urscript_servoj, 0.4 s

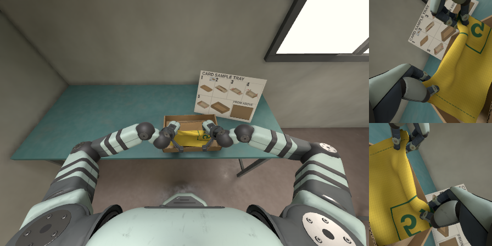R joints 63 50 99 124 40 56 -77, 483 -116 961, 26 -3 -97, 89 40 23, 0, tips 14 30 104, 18 42 105, 3 40 106, -11 38 102. L joints 55 33 111 119 57 67 -69, 478 47 960, 26 3 -96, -90 38 -23, 0, tips 15 -38 102, 18 -49 106, 8 -49 106, -11 -41 102. Torso joints 827. Base. Head 0 55. Camera 123 0 1549, 57 0 -82, 0 -100 0
servoj([1.0945, 0.8749, 1.7331, 2.1577, 0.6894, 0.9687, -1.3501]) # right
rq_move(255) # right
set_thumb([0.014, 0.030, 0.104]) # right
set_index([0.018, 0.042, 0.105]) # right
set_middle([0.003, 0.040, 0.106]) # right
set_ring([-0.011, 0.038, 0.102]) # right
servoj([0.9552, 0.5822, 1.9310, 2.0751, 0.9912, 1.1725, -1.1991]) # left
rq_move(255) # left
set_thumb([0.015, -0.038, 0.102]) # left
set_index([0.018, -0.049, 0.106]) # left
set_middle([0.008, -0.049, 0.106]) # left
set_ring([-0.011, -0.041, 0.102]) # left
set_torso([0.827])
set_base([0.000, 0.000, 0.0000])
set_head([0.0000, 0.9591])

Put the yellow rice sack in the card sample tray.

servoj([1.1391, 0.6133, 1.7807, 1.7040, 0.9930, 0.8045, -1.2294]) # right
set_thumb([0.019, 0.070, 0.077]) # right
set_index([0.014, 0.016, 0.089]) # right
set_middle([0.005, 0.025, 0.096]) # right
set_ring([-0.011, 0.039, 0.102]) # right
servoj([1.0059, 0.3880, 1.9689, 1.6061, 1.1150, 1.0026, -1.2238]) # left
set_thumb([0.019, -0.071, 0.077]) # left
set_index([0.016, -0.020, 0.090]) # left
set_middle([0.004, -0.034, 0.098]) # left
set_base([0.000, 0.000, -0.0003])
